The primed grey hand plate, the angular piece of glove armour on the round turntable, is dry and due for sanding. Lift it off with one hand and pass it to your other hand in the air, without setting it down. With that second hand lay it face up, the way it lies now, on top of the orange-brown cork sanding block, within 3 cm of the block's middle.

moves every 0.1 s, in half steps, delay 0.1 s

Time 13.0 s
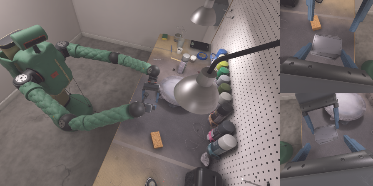C552 R524696381533573560594483469110e391712356 L530706394491572431406517530093e452708520

hold
R497494502
R495492504
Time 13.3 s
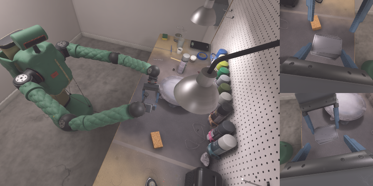C552 R524697381533573560594483469110e391712356 L530706394491572431406517530093e452708520

hold
R496496505
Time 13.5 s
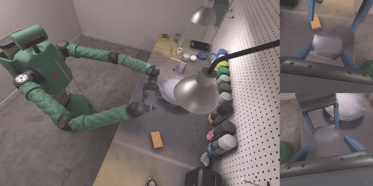C552 R524696381533573560594483469110e391712356 L530706394491572431406517530093e452708520

hold
hold
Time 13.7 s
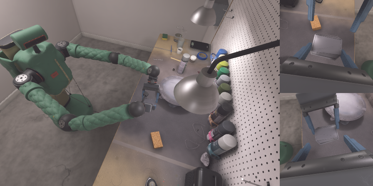C552 R523696381533573560594483469110e391712355 L530706394491572431406517530093e452708520

R505514514500498500500
R514532527500496500500
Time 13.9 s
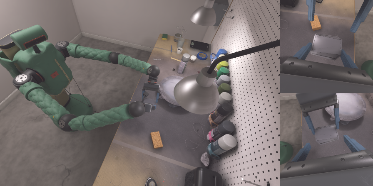C552 R523696381533573560594482469110e391712355 L530706394491572431406517530093e452708520

R516540533
R514532532
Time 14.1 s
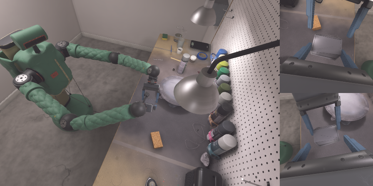C552 R525701384532573561594483471110e392714357 L530706394491572431406517530093e452708520

R509524526
R507518520
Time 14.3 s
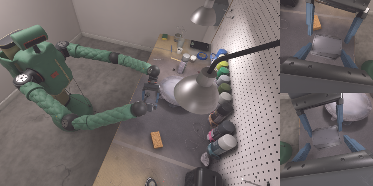C552 R527705387532573561594483471110e393716358 L530706394491572431406517530093e452708520

R503508510
hold
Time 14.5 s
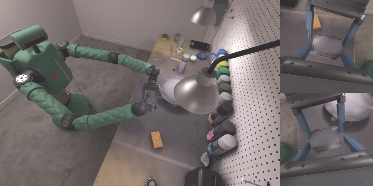C552 R528707389532573561594483471110e394717359 L530706394491572431406517530093e452708520

hold
R498496504500500500460
R498496504500500500460
R498496504500500500460
